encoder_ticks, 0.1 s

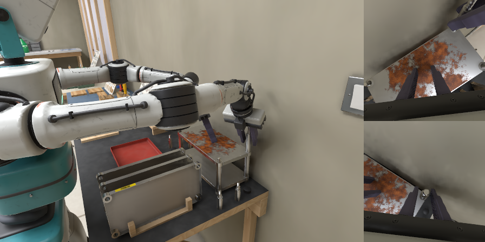R joints 94 18 -106 51 100 -51 5, 728 -128 188, 45 23 -87, 45 -89 0, 34. L joints 90 6 -99 53 86 -64 26, 659 13 159, 32 -14 -94, -39 -92 0, 37. Torso joints 384. Base. Camera 192 -678 582, 39 84 -38, 89 -44 -5
3116,2258,841,2623,3187,1467,2104,34,3072,2114,922,2652,3031,1316,2348,37,384,0,0,2048

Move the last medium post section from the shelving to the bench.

3110,2251,845,2606,3192,1463,2092,0,3056,2103,917,2631,3029,1325,2339,37,383,0,0,2048
